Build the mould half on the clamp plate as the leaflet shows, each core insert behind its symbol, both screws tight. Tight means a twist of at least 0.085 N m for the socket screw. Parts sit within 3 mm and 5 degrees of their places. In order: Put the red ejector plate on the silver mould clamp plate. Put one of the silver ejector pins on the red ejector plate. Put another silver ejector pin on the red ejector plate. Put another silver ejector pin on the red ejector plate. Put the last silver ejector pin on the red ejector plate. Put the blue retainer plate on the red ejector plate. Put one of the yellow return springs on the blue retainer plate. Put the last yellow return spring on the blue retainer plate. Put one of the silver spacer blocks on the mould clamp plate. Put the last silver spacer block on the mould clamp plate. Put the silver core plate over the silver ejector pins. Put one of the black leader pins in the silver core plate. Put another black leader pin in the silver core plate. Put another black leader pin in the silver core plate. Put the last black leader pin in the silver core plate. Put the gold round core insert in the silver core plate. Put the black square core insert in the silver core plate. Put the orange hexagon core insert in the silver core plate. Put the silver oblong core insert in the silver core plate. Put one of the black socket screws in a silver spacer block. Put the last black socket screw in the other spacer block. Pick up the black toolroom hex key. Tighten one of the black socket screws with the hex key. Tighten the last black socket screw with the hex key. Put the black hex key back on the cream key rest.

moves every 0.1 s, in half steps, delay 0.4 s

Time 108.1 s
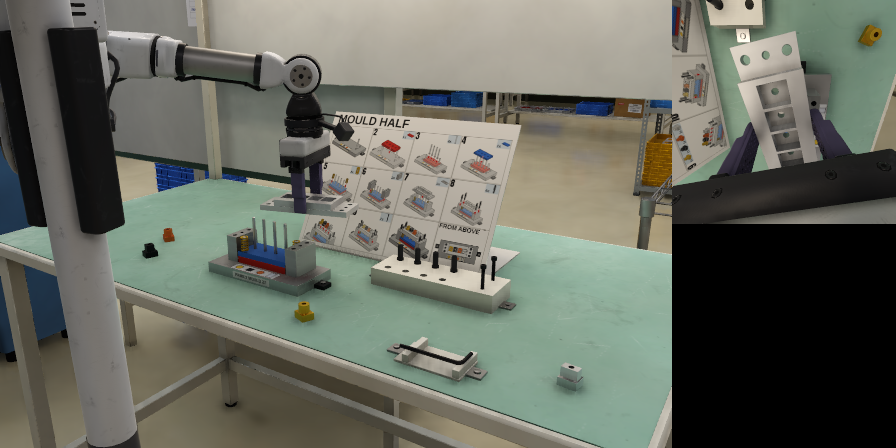C517 R483579528501600500457500410058e394508517

R494502504500502500500
hold
hold
hold
R493498488
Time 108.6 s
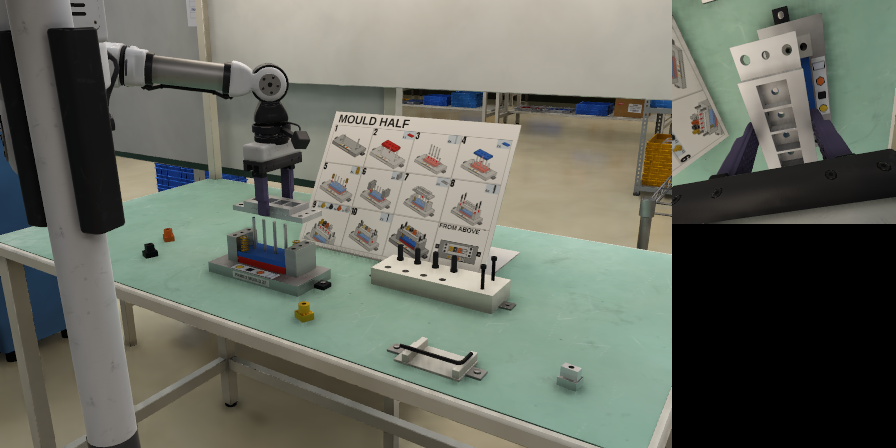C517 R470583536500600500442500419058e383511514

R487500479
R485500477
R487500481
R493502488
R498504494
R500506498
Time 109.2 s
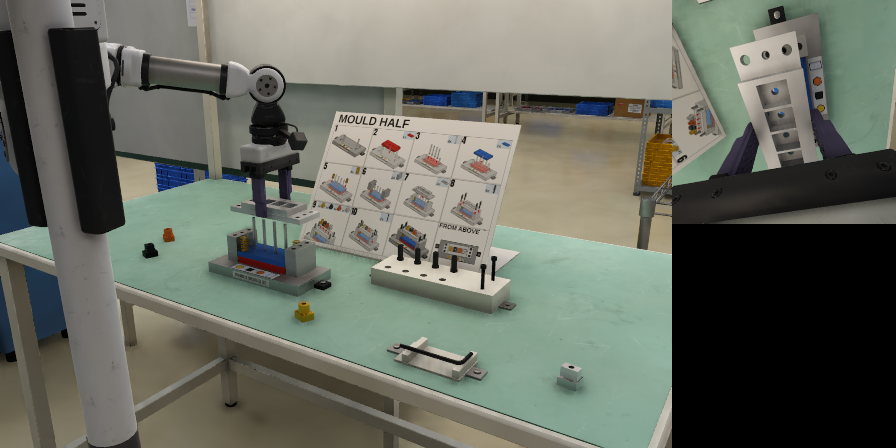C517 R468583534500600500442500419058e381510513

R500504500
R500504500
R500506500
R500512500
R500520500
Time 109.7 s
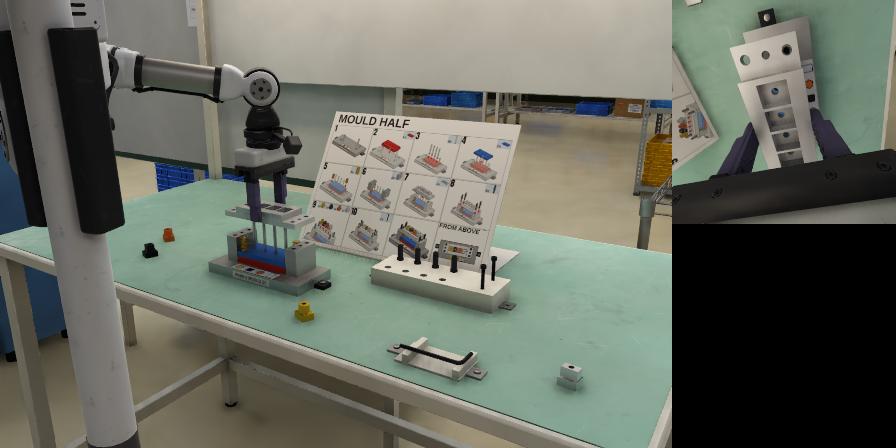C517 R467585532500600500442500419058e380511512

R500524500
R500524500
R500522500
R500522500
R500516500
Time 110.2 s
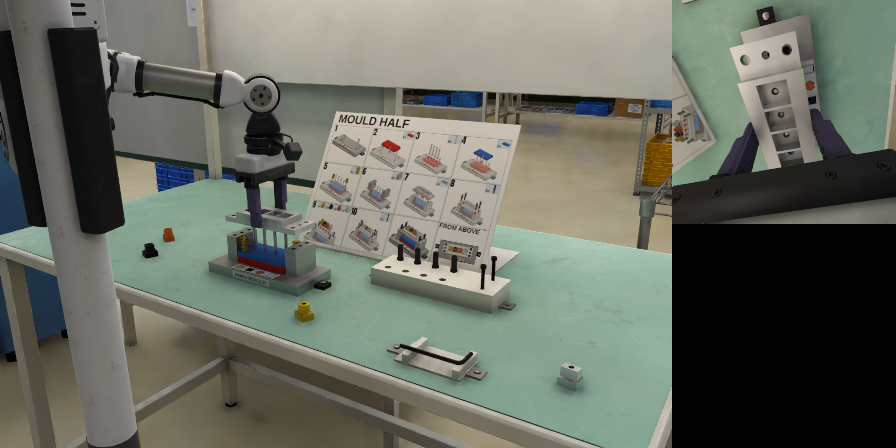C517 R467587532500600500442500419058e380512513

R500510500
hold
hold
R500502500500500500510
R500502500500500500509
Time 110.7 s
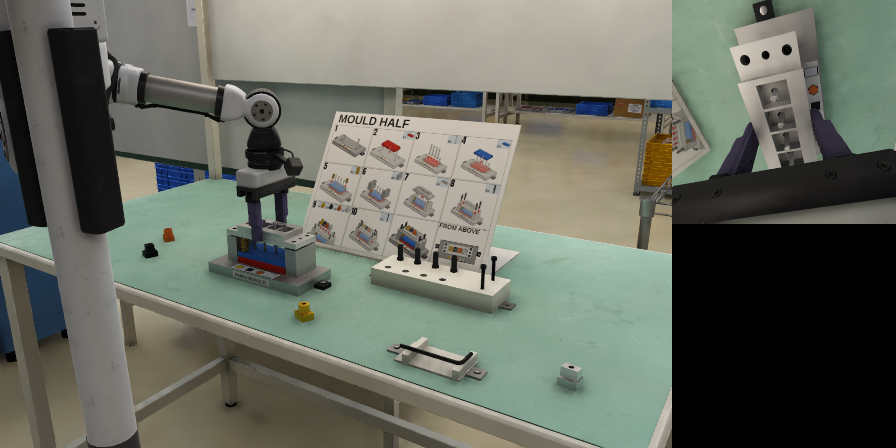C517 R467594532500600500442500419058e380515514

hold
hold
hold
hold
hold
hold
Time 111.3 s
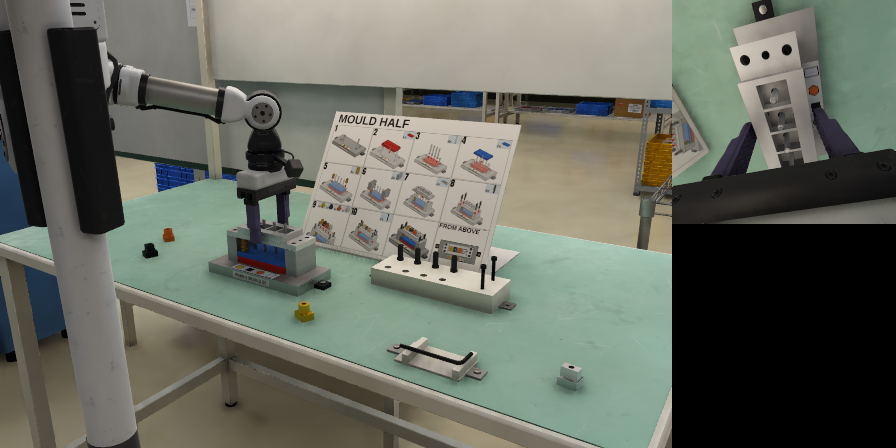C517 R467594532500600500442500419067e381516514

R500480498
R502460498500498500460
R510442497500488500460e502478498
R526440499500474500460
R552450495500456500500
R578466494500442500500
R594482491500434500473
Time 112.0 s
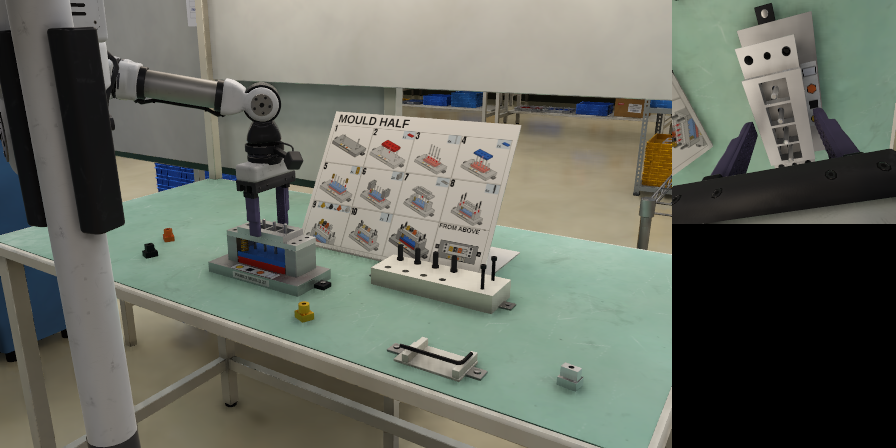C517 R467589532500600500443500418067e380514513

R598492491498432500500
R596502491500432500500
R596506491500430498500
R596512491500430498500
R596516493500430498500
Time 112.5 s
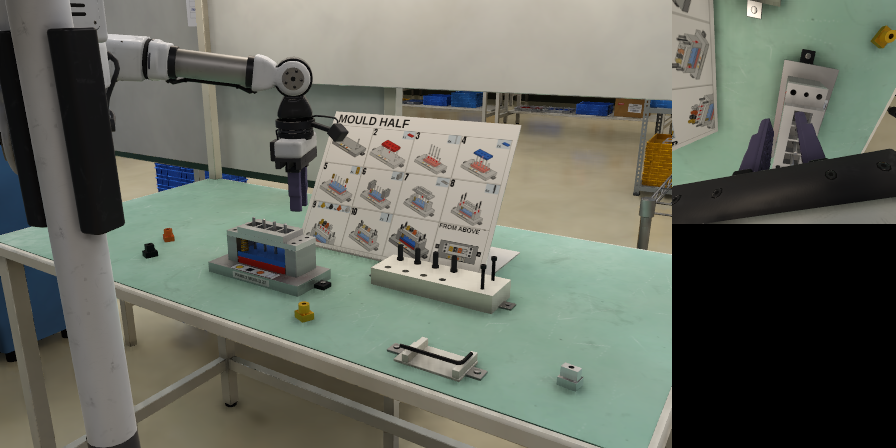C517 R486580530499600500489500401027e398508518

R596522491500432500500
R594526491500432500500
R588530491500436500500
R576534494500444500500
R554534495500458498500
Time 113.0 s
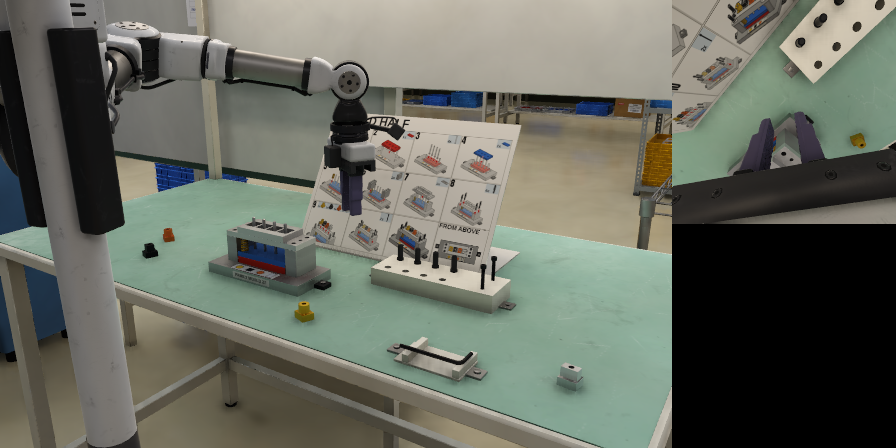C517 R507582528500600500542500409026e416509521

R532530498500472498500
R514518499502484498500
hold
hold
hold
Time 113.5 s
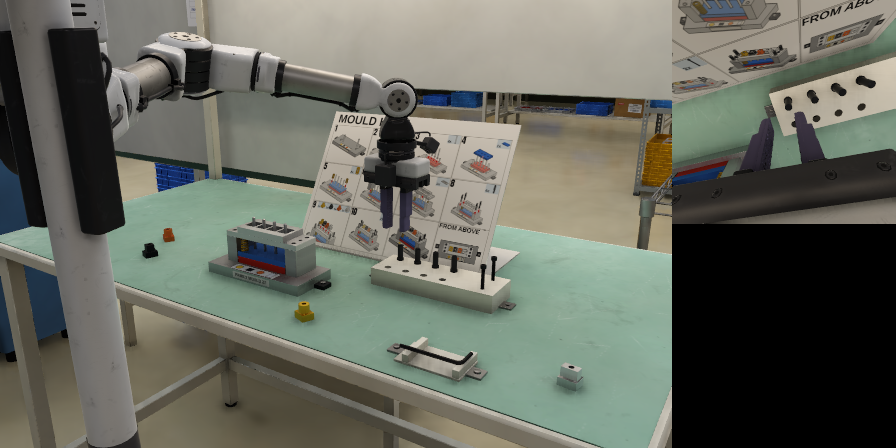C517 R526590526499600500579500438026e437513520

R500514500
R500528498500502502500
R500536498
R502532500
R500528500
R500524498
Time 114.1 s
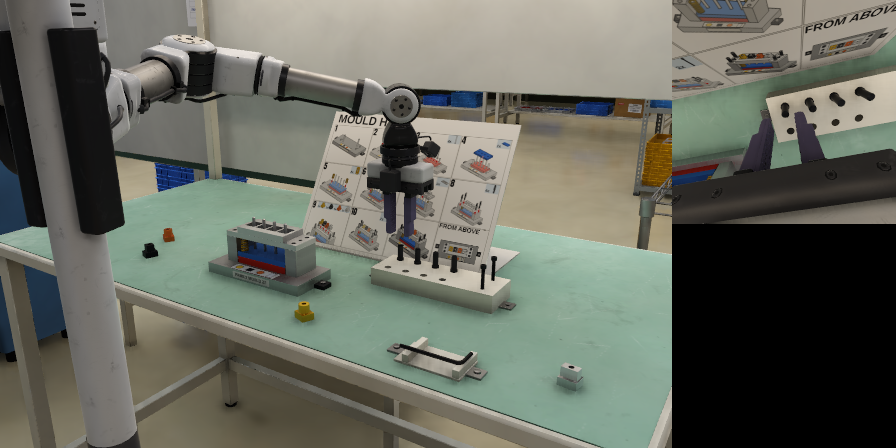C517 R527592526500600500581500442026e439515520

R500516500
hold
R500500500
R500498500500500500474
hold
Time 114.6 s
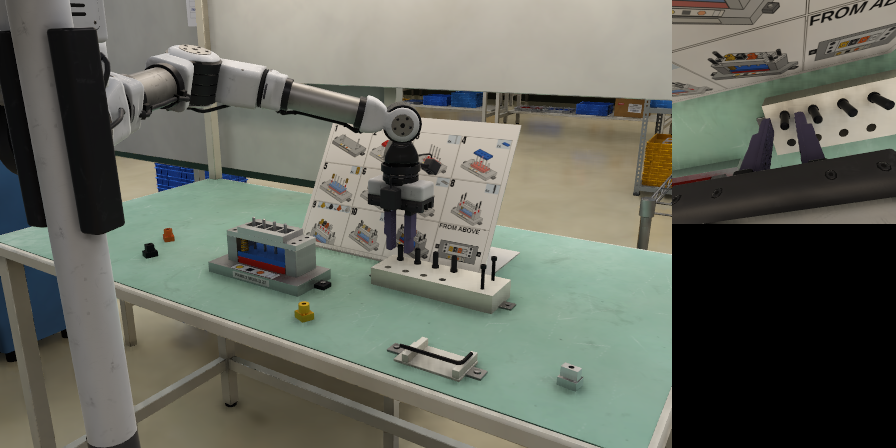C517 R527600526499600500581501441026e440518520

R500500500
hold
hold
hold
hold
hold
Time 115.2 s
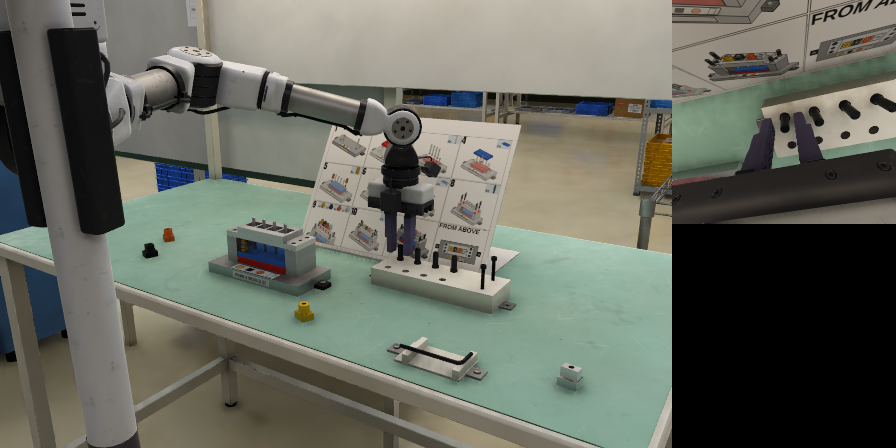C517 R527601526499600500581501441010e440519520

R500482500
R500462500
R500438500
R494426500
R474418505
R446422509
R415432512
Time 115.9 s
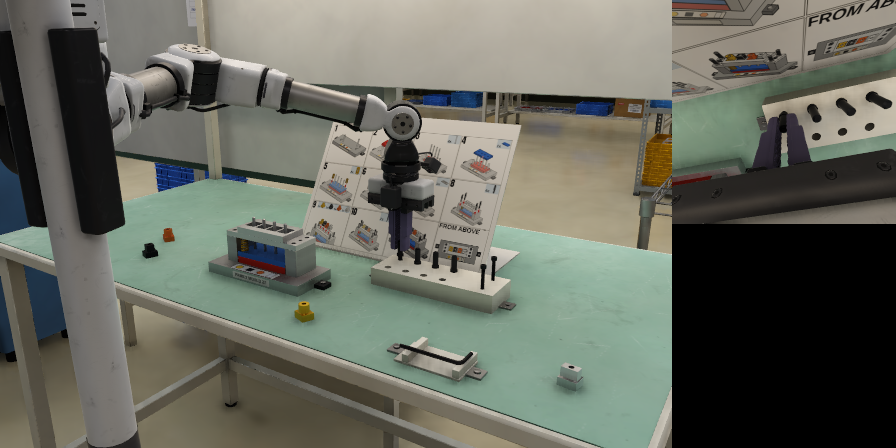C517 R527598526499600500581501441009e440517520

R393444516
R379456518
R373464519
R371472521
R369478521e376488472
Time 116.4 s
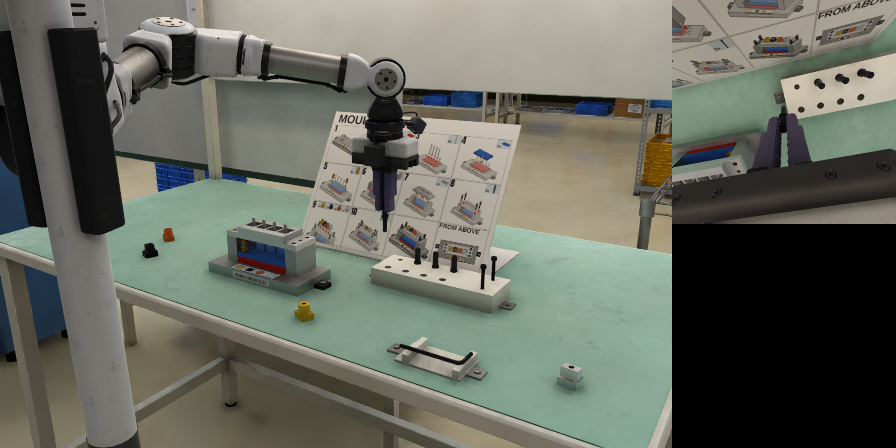C517 R515578528499600501581501441009e423504520

R369484521e378496466
R367492521e382498458
R369504521500500500500
R375516519
R395532516
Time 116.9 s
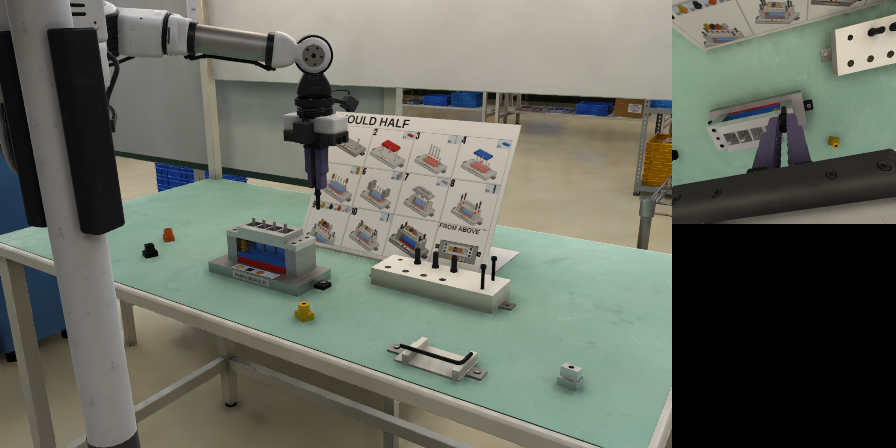C517 R486570532500600500581501441009e399499516

R421544512
R452546508
R478538503
R494522502
hold
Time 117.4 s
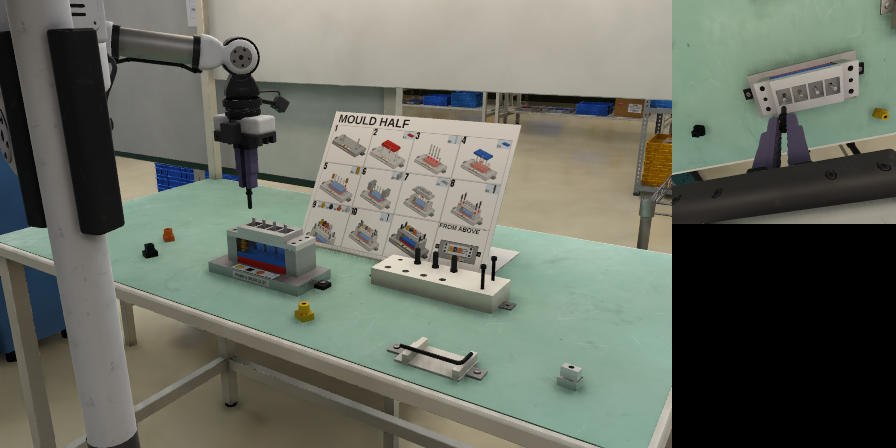C517 R453573537500600500581500441009e369502504

R500500500
hold
R500500500
R502504502
R502508502
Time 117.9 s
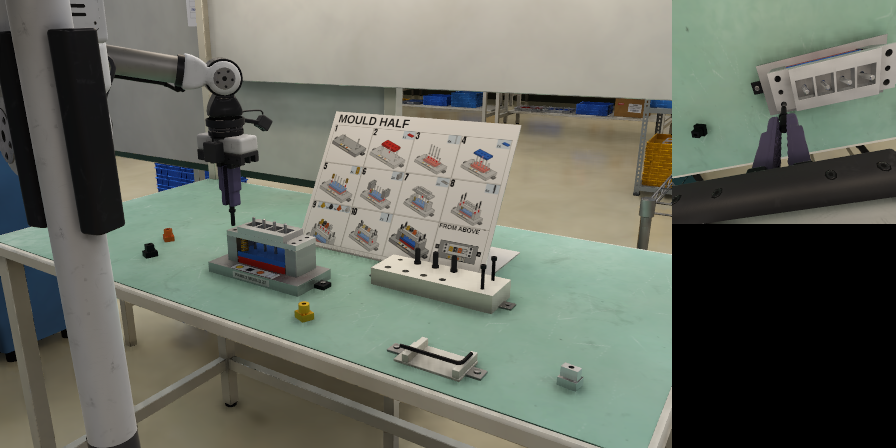C517 R449580538500600500581500441009e367504503

R502510502
R502508500
R502506500
R500506500
R500510500
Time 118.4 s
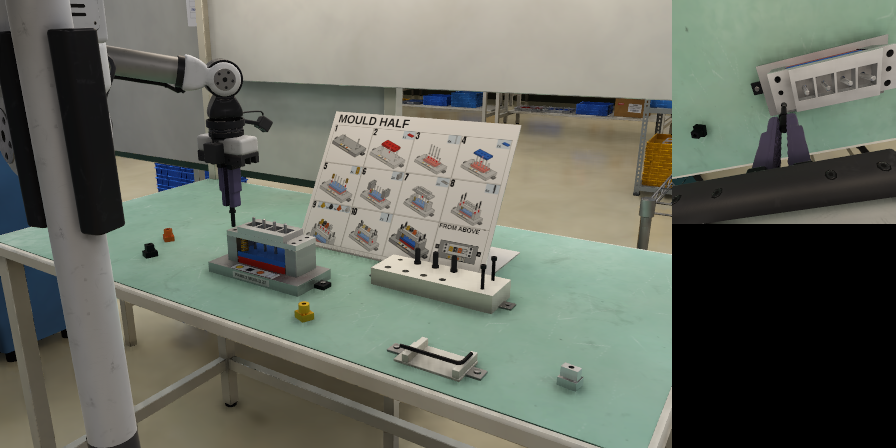C517 R449581538500600500581500441009e368505504

R500512500
R500514500
R500510500
R500514500
R500524500
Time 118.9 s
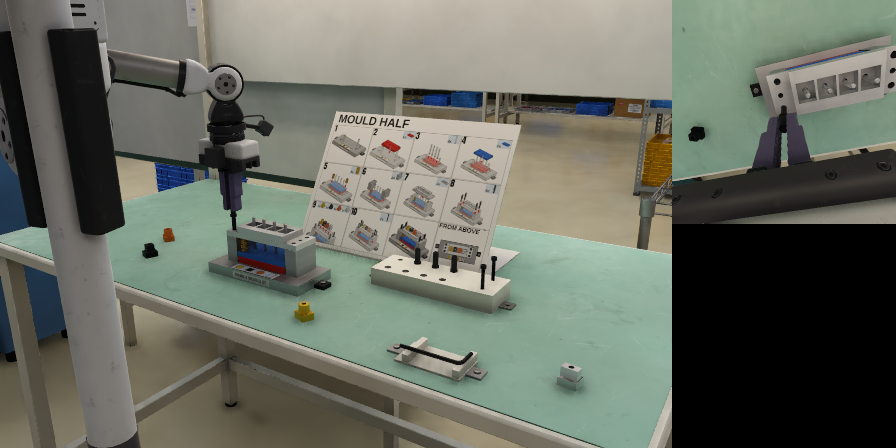C517 R449583538500600500581500441009e368506504

R500528500
R500520500
hold
hold
R500502500500500500510
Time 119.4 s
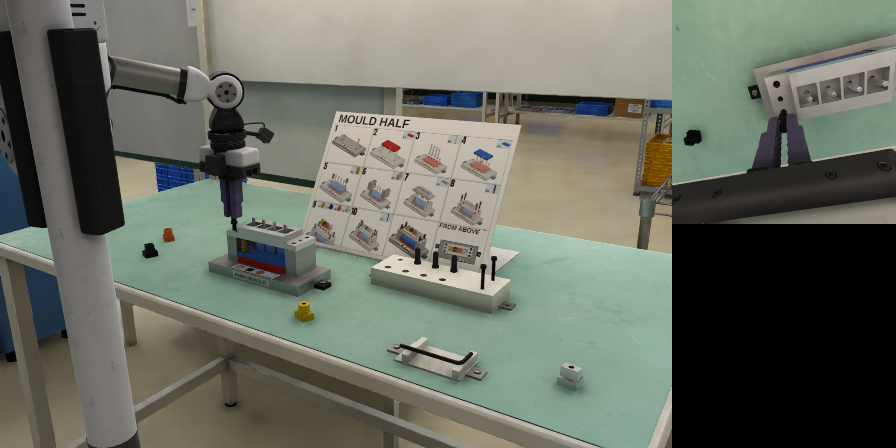C517 R449587538500600500581500441009e368508505

hold
hold
hold
hold
hold
